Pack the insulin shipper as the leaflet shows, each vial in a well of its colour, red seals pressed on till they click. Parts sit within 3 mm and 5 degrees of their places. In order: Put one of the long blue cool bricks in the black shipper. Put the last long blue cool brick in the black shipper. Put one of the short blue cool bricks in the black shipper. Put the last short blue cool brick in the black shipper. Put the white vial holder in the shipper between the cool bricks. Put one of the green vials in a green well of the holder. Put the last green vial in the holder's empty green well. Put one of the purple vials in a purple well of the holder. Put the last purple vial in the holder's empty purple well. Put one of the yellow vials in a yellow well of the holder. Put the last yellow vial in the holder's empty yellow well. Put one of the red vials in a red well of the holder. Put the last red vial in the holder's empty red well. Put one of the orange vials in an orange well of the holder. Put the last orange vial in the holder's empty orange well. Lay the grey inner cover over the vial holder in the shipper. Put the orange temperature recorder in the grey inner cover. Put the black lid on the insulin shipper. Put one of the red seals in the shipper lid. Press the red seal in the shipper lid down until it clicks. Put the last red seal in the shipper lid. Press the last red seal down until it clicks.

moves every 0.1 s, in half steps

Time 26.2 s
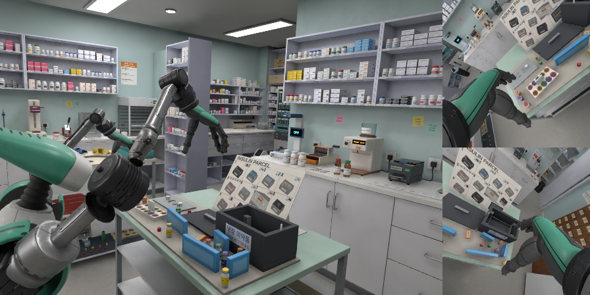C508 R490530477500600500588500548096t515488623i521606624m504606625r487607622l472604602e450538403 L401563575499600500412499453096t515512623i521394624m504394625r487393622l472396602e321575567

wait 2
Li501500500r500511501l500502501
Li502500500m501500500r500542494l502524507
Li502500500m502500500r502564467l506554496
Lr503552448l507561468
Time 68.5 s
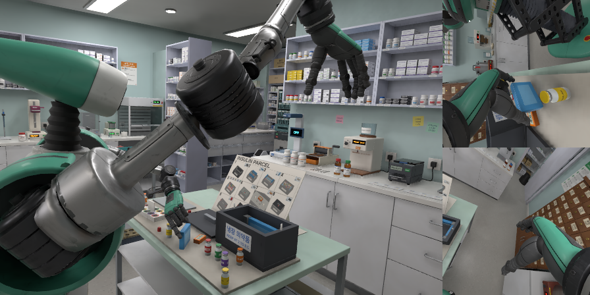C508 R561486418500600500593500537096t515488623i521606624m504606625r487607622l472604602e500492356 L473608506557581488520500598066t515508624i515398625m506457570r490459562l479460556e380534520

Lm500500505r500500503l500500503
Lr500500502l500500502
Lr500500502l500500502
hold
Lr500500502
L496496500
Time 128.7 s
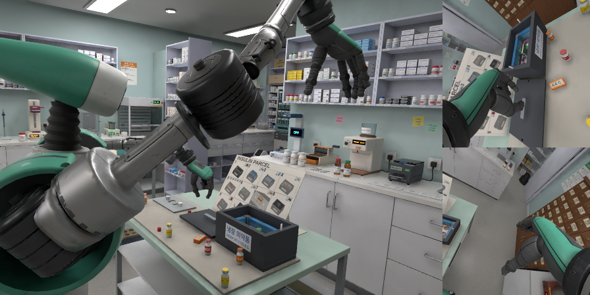C508 R561486418500600500593500537096t515488623i521606624m504606625r487607622l472604602e500492356 L486585535504598519405498530013t515473624i515433625m506456574r490460566l479461559e379538520

L397516588505496496500e423506467
L399516588505496496500e434506467
L399514590506494498500e448502471
L399514588504494499500e458504473
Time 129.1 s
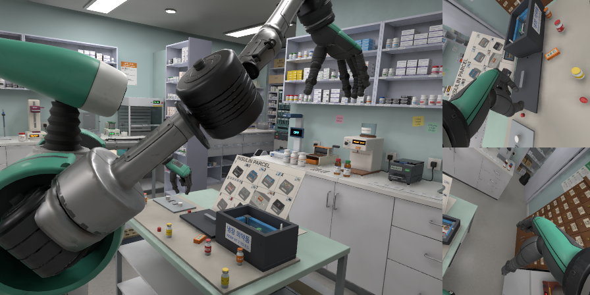C508 R561486418500600500593500537096t515488623i521606624m504606625r487607622l472604602e500492356 L464588554507597523403500526013t515473624i515433625m506456574r490460566l479461559e364539513

L399514588504494499500e462506474
L399514588506494498500e473508480
L399514590506494498500e482510486
L399516588506494498500
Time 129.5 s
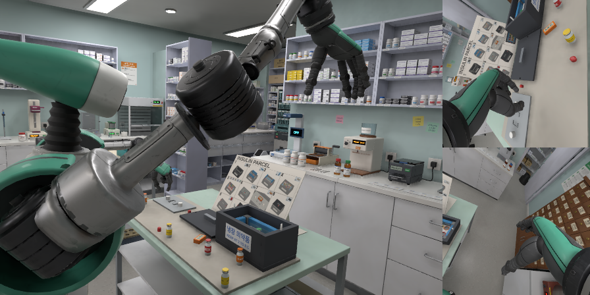C508 R561486418500600500593500537096t515488623i521606624m504606625r487607622l472604602e500492356 L441591574507596526402502522013t515473624i515433625m506456574r490460566l479461559e358541509

L399514588506496498500
L399516588506496498500
L400518587506494498500
L405520583506494498500
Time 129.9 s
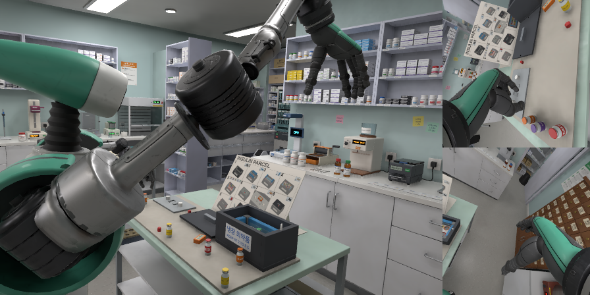C508 R561486418500600500593500537096t515488623i521606624m504606625r487607622l472604602e500492356 L419595593509595530402504518013t515473624i515433625m506456574r490460566l479461559e360543510

L425522567506496500500
L447522546504496500500
L472514523
hold
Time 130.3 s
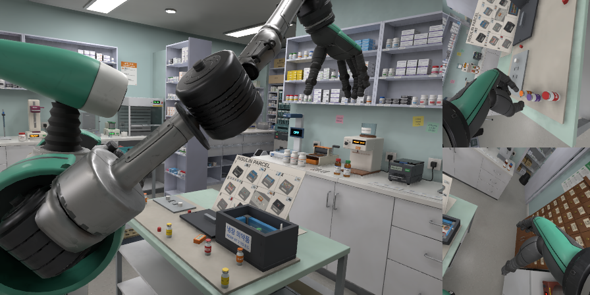C508 R561486418500600500593500537096t515488623i521606624m504606625r487607622l472604602e500492356 L407599604509594533401504516013t515473624i515433625m506456574r490460566l479461559e366544514

hold
hold
L500528500t500501500i500499500
L500554500
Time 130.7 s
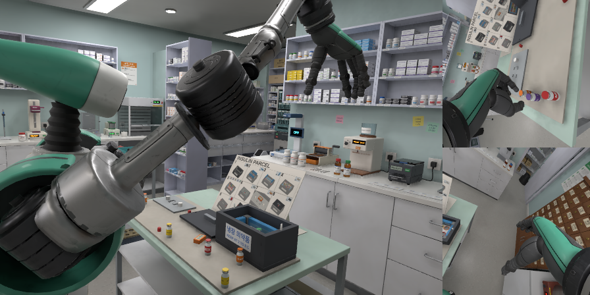C508 R561486418500600500593500537096t515488623i521606624m504606625r487607622l472604602e500492356 L407601604509594533401503516013t515473624i515433625m506456574r490460566l479461559e366544514

L500552500
L500534500t500501500
L502516499
hold
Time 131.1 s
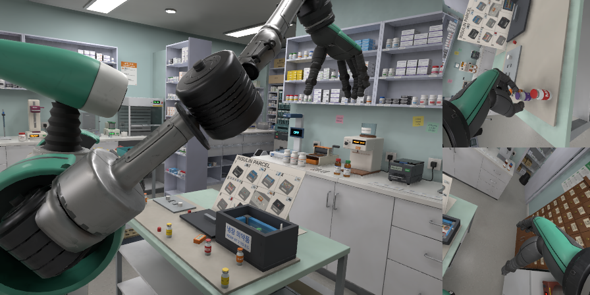C508 R561486418500600500593500537096t515488623i521606624m504606625r487607622l472604602e500492356 L407610604509594533401503516015t515474624i515432625m506456574r490460566l479461559e368545515

L499500498
hold
Lt500497500i500503500
L500498500t500495500i500505500
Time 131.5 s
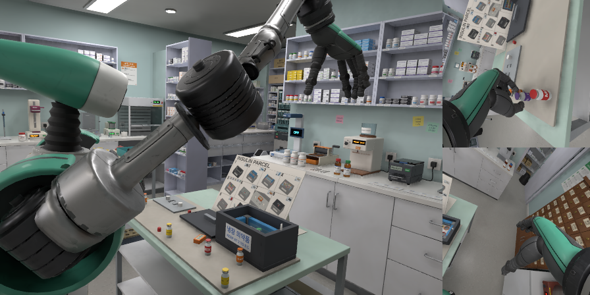C508 R561486418500600500593500537096t515488623i521606624m504606625r487607622l472604602e500492356 L407610604508594533401503516014t515474624i515433625m506456574r490460566l479461559e368545515

Li500505500
L500496500t500496500i500505500
Lt500496500i500505500
L500496500i500506500
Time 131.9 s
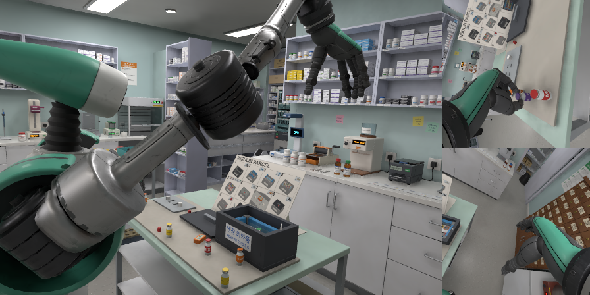C508 R561486418500600500593500537096t515488623i521606624m504606625r487607622l472604602e500492356 L407609604508594533401503516007t515469624i515438626m506456574r490460566l479461559e368545515

Lt500498499i500503499
L499496498t501494498i501507497m500500499r500500499l500500499
L499494498t501489497i502510496m500500497r500500497l500500497
L500486500t501488497l501500497
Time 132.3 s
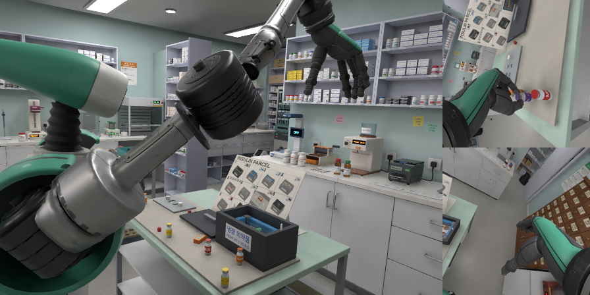C508 R561486418500600500593500537096t515488623i521606624m504606625r487607622l472604602e500492356 L407609604508594533401503516006t515469624i516440625m506456574r490460565l479461559e368545515

L504474499m500500497r500500497
L522444485i501510497m500500497r500500497l501499498
L544416468497500499500m500500497l501499498
L568416448m500500497r500500497l500500498
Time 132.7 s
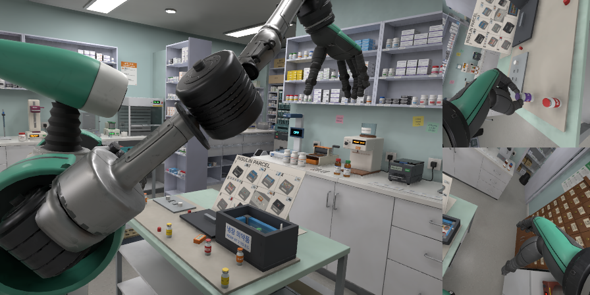C508 R561486418500600500593500537096t515488623i521606624m504606625r487607622l472604602e500492356 L412597601509594532401504515005t515468624i516440625m506456569r490460561l479460555e363543512

L590434432497500499500m500500497r500499497l500500498
L602452425497500497500
L608464423t502489497m500500497r500499497l500499498e488498492
L608472423497500497500
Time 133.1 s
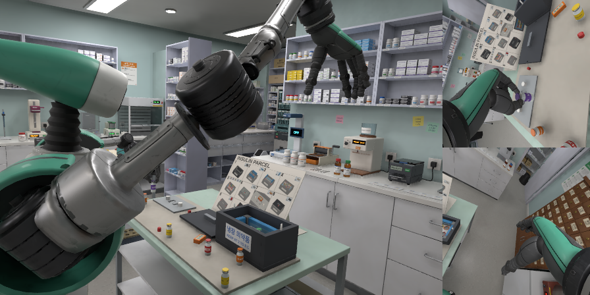C508 R561486418500600500593500537096t515488623i521606624m504606625r487607622l472604602e500492356 L433586585509595531401505515005t515468624i516440625m506456566r490459558l479460553e358541508

L609472420496500495500m500500497r500499498l500499498
L606476419494502496500
L607474421
L609474422497500497500m500499499r499498499l500499500
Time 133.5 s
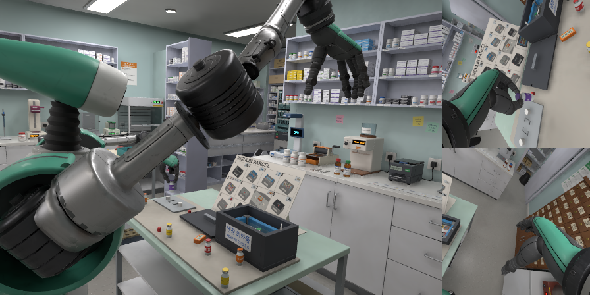C508 R561486418500600500593500537096t515488623i521606624m504606625r487607622l472604602e500492356 L457580568512595529401507516005t515468624i516440625m507456563r490458556l478459551e361539511

L609474420497500497500
L607474421497500497500
L607474421497500497500
L607474421497500497500
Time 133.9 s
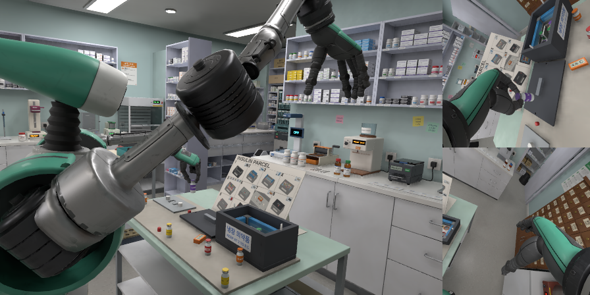C508 R561486418500600500593500537096t515488623i521606624m504606625r487607622l472604602e500492356 L480575551513596526402509515005t515468624i516440625m507455563r489457556l478458551e372538517

L607474421497500497500
L607472421497500497500
L607472421497500497500
L608476423497498497500e599494518
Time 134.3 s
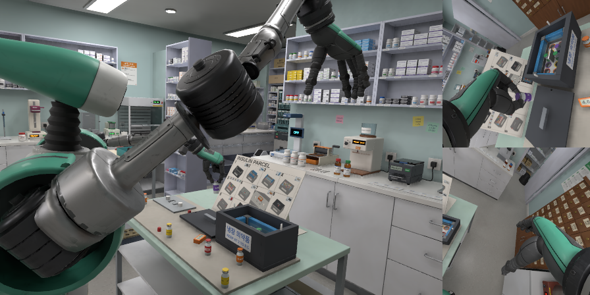C508 R561486418500600500593500537096t515488623i521606624m504606625r487607622l472604602e500492356 L504570533514596524402511515005t515468624i516440625m507455563r489457556l478458551e391538524

L609482420496500495500
L607496421
L602520425497500497500
L580558442
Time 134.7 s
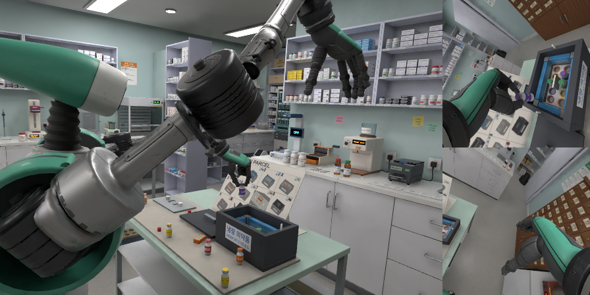C508 R561486418500600500593500537096t515488623i521606624m504606625r487607622l472604602e500492356 L528569516516596522402513515005t515468624i516440625m507455563r489457556l478458551e414537524

L553590460e544520492
L525592482499500498500e518520495
L505574496
L496544501
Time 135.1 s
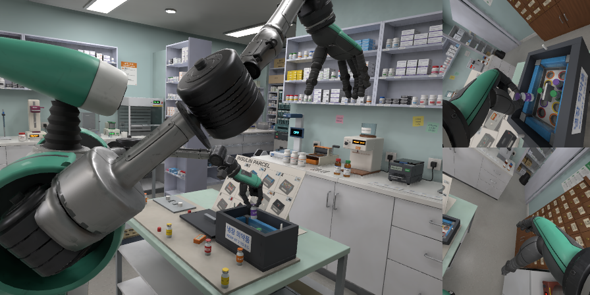C508 R561486418500600500593500537096t515488623i521606624m504606625r487607622l472604602e500492355 L535587511517596521402514514005t515468624i516440625m507455563r489457556l478458551e421542523

hold
L498500501
L498500501
hold
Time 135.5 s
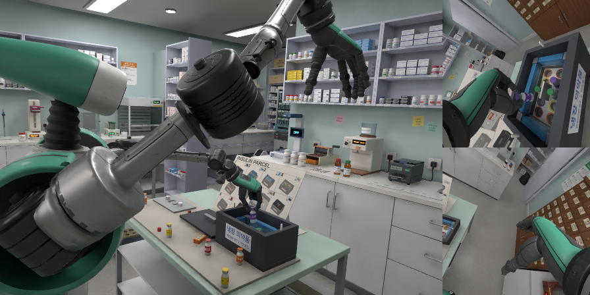C508 R561486418500600500593500537096t515488623i521606624m504606625r487607622l472604602e500492355 L535589511517596521402514515005t515468624i516440625m507455563r489457556l478458551e420542523

hold
L499514503497500499500
L499530503497500497500
L497538503495500498500
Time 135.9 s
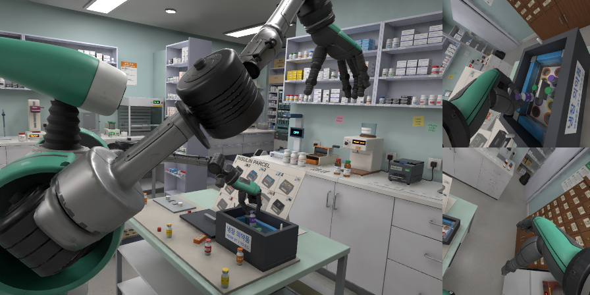C508 R561486418500600500593500537096t515488623i521606624m504606625r487607622l472604602e500492355 L535593511518596519402516514005t515468624i516440625m507455563r489457556l478458551e420544523

L497538503495500498500
L499536503496500495500
L499534503496500495500
L497522503
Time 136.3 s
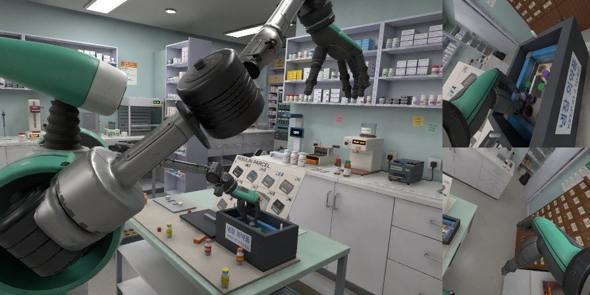C508 R561486418500600500593500537096t515488623i521606624m504606625r487607622l472604602e500492355 L534601512521597516403518514005t515468624i516440625m507455563r489457556l478458551e418546523

L495510504
L496504506
L497502503501500502500
L501502497507500506500
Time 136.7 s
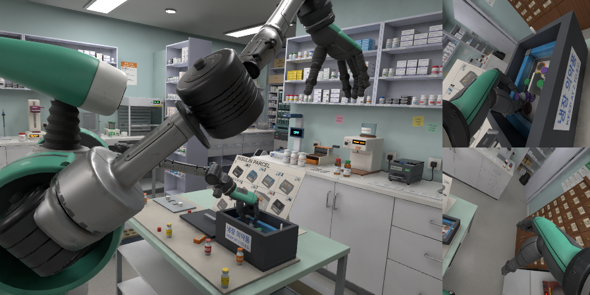C508 R561486418500600500593500537096t515488623i521606624m504606625r487607622l472604602e500492355 L534602513520597517403518514005t516468624i516440625m507455563r489457556l478458551e418547523

L507506489515500511500
L511514483523500517500
L513518482527500520500e551494487
L508512488518500513500
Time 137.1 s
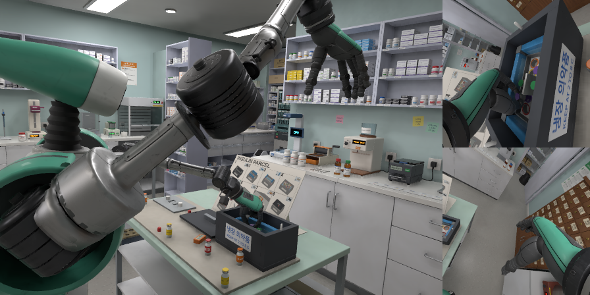C508 R561486418500600500593500537096t515488623i521606624m504606625r487607622l472604602e500492355 L536605510508594532401503516005t516468624i516440625m507455563r489457556l478458551e426546521

Lt500489497
hold
hold
Lt500492498i501507498
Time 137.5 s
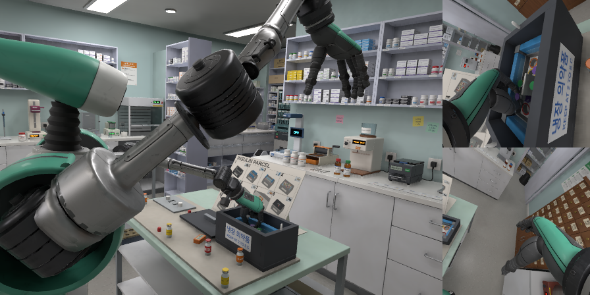C508 R561486418500600500593500537096t515488623i521606624m504606625r487607622l472604602e500492356 L535605510508594533401503516005t515468624i516440625m507455563r489457556l478458551e427546521

Lt500497499i500503499
Lt500501500i500499500
Li500499500
Lt501502500i500498500
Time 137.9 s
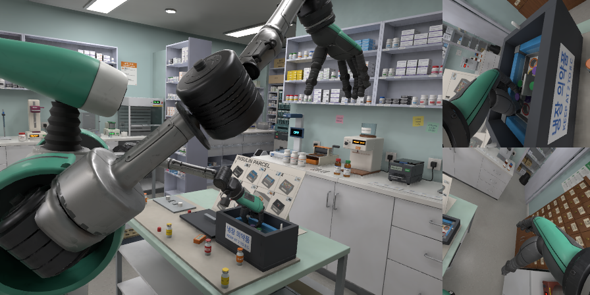C508 R561486418500600500593500537096t515488623i521606624m504606625r487607622l472604602e500492356 L536605510508594533401503516008t515470624i515438626m507455563r489457556l478458551e427546521

Lt501502500i500498500
Lt500503500i499497500
Lt500502500m500500502r500501501l500501501
Lt500501500i500498500r500500503l500500503
Lm500501507r500501504l500501504
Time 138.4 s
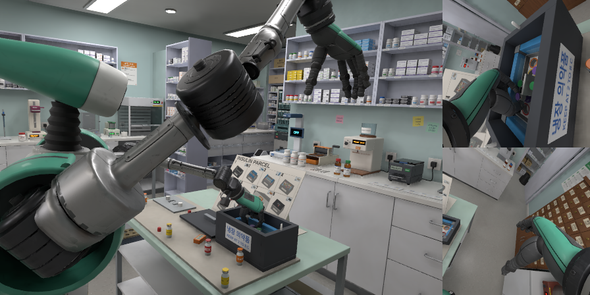C508 R561486418500600500593500537096t515488623i521606624m504606625r487607622l472604602e500492356 L536605510508594533401503516012t515473624i515435626m507455564r490457557l478458552e427546521

Lm500503506r501503505l501502506
Lm500501507r500502506l501502503
Lm500500505r500500504
Lr500499503l500500502
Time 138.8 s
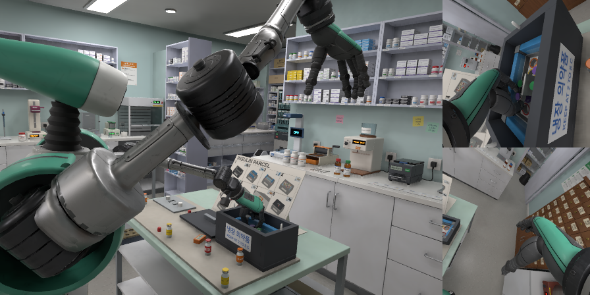C508 R561486418500600500593500537096t515488623i521606624m504606625r487607622l472604602e500492356 L536605510508594533401503516012t515473624i515434626m507457572r490459564l478460557e427546521

Lr500500502
L500496500m499500501
L500478500l501500501
L497454499
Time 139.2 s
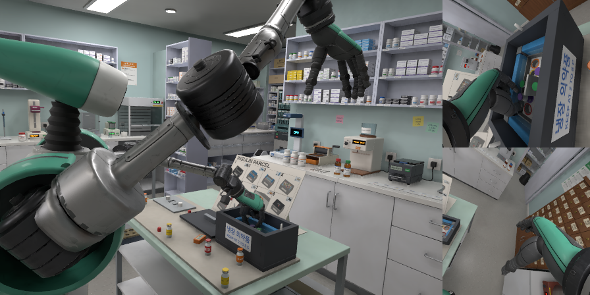C508 R561486418500600500593500537096t515488623i521606624m504606625r487607622l472604602e500492356 L536602510508594533401503516012t515473624i515435626m506457574r490459566l478460559e427546521

L484422502498500501500
L461404504496500501500l500501501
L423420512490500502500
L389452517486500503500
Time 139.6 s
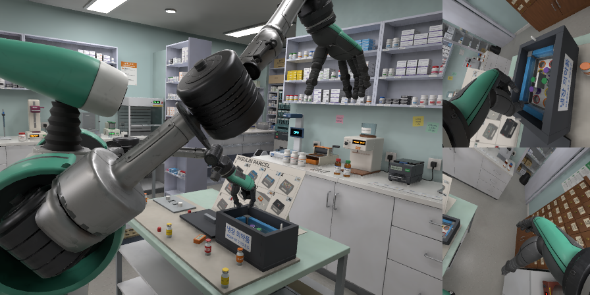C508 R561486417500600500593500537096t515488623i521606624m504606625r487607622l472604602e500492356 L524585511507596528401503516012t515473624i516435626m506457574r490459566l478461560e418541523

L371482521484500502500
L369504520482500503500
L369516520482500505500
L369522520482500505500
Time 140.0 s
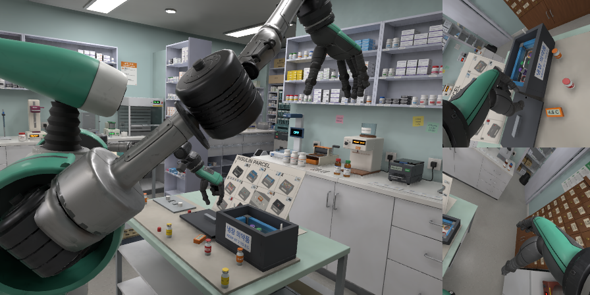C508 R561486418500600500593500537096t515488623i521606624m504606625r487607622l472604602e500492356 L496586515506598517401504515012t515473624i516435626m506457574r490459566l478461560e389539523

L370524519482500505500
L370526519482502505500e379496447
L372534519482502505500
L382540517482500503500
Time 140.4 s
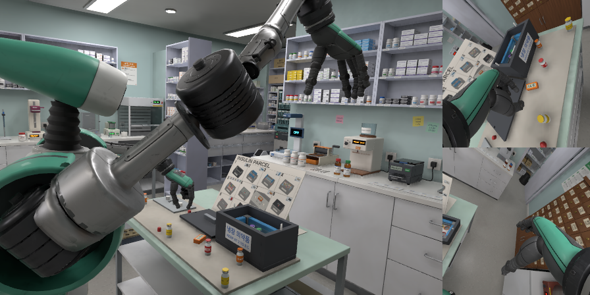C508 R561486418500600500593500537096t515488623i521606624m504606625r487607622l472604602e500492356 L468592519505600504401504515012t515473624i516435626m506457574r490459566l478461560e362538512

L413546514486500503500
L448544509493500503500
L476530505
hold
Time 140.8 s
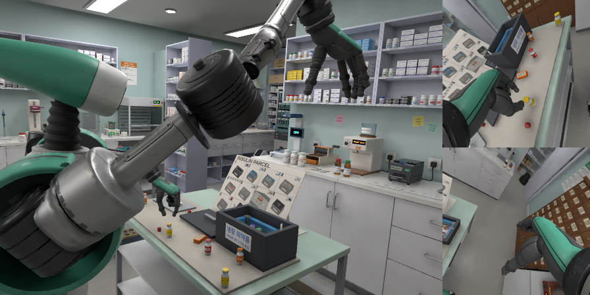C508 R561486418500600500593500537096t515488623i521606624m504606625r487607622l472604602e500492356 L458599520504600499401504515012t515473624i516435626m506457574r490459566l478461560e353537505

L498502501
hold
L497504499t500502500i500497500
L500526500
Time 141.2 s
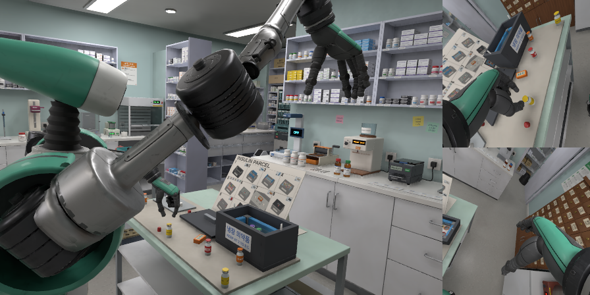C508 R561486418500600500593500537096t515488623i521606624m504606625r487607622l472604602e500492356 L458600520504600499401504515013t515473624i516433626m506457574r490459566l478461560e353537505

L500548500
L500548500i499499500
L499534498
L499516498
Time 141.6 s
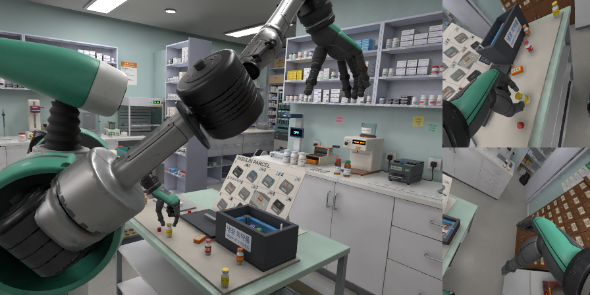C508 R561486418500600500593500537096t515488623i521606624m504606625r487607622l472604602e500492356 L458609520503600499401503515015t515474624i515432626m506457574r490459566l478461560e355537506

hold
hold
hold
Lt500497500i500503500
L500498500t500495500i500506500
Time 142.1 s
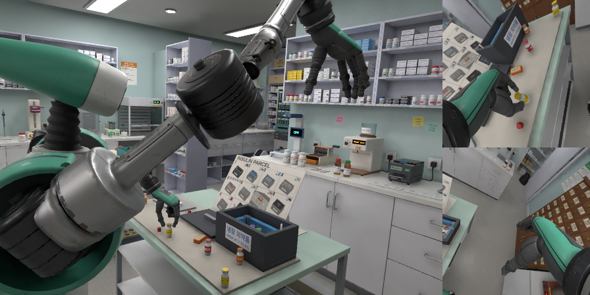C508 R561486418500600500593500537096t515488623i521606624m504606625r487607622l472604602e500492356 L458609520503600499401503515013t515473624i515433626m506457574r490459566l478461560e355537506

L500496500
L500496500t500496500i501506500
L500496500t500496500i501506500
Lt500496500i501506500
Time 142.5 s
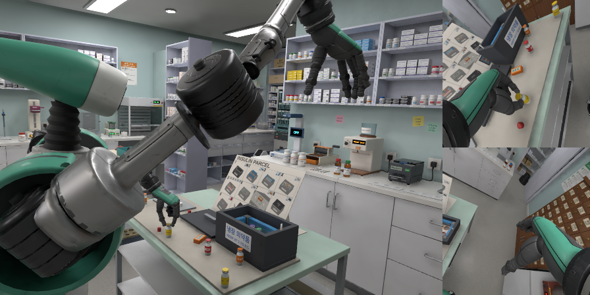C508 R561486418500600500593500537096t515488623i521606624m504606625r487607622l472604602e500492356 L458609520503600499401503515006t515469625i516439626m506457574r490459566l478461560e355537506

L500496500t500497499i500504498l501500499
L500494500t501492498i501508497m500500498r500500498l501499498e497510497
L500486500t501488496i501511496m501500497r500500497l501500497e494506496
L502474499l501500497e494500496
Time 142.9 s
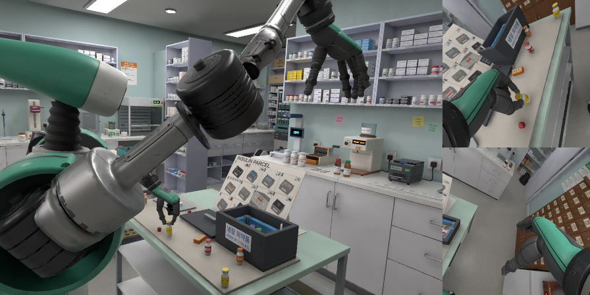C508 R561486418500600500593500537096t515488623i521606624m504606625r487607622l472604602e500492356 L458607520503600499401503515005t515469624i516440625m506457572r490459564l479461558e355538506

L518444495497502499500t501487496i502511496m500500497r500500497l501500497e503500503
L537418490497504499500t501488497m500500497r500500497e518504514
L563412487497508497500i502512496m500500497l500500498
L585420483496510495500t501489497m500500497r500500497l500500498
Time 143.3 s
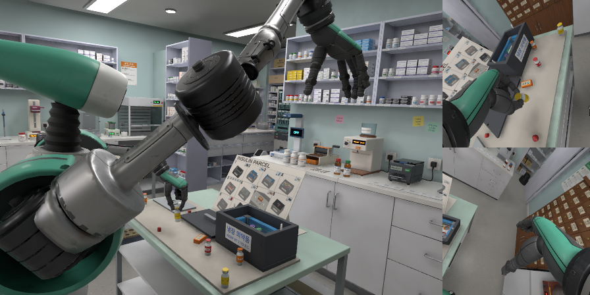C508 R561486417500600500593500537096t515488623i521606624m504606625r487607622l472604602e500492356 L468590518505600497402506519005t515469624i516440625m507456568r490460560l479461555e359538509

L598430478496510495500
L604438475496510495500m500500497r500499497l500499498
L606446475495512493500
L609450476493512494500i502511497m500500497r500499498l500499498
